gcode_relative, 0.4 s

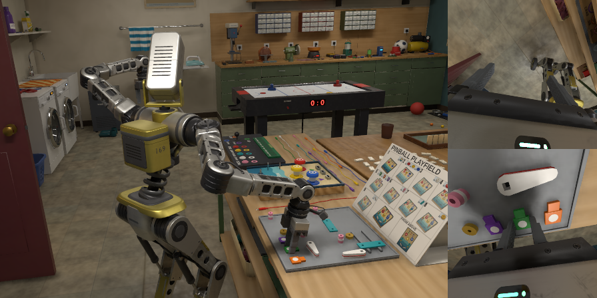R 53 -569 25, -13 11 -99, -64 -77 0, 31. L 294 448 359, 0 0 -100, 0 -100 0, 110. Base. Camera -912 -1145 748, 71 63 -32, 65 -75 -3

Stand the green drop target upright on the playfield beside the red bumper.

T1 G91 G1 X4.1 Y-1.2 Z16.7 A0.0 B0.0 C-3.8 S21.0
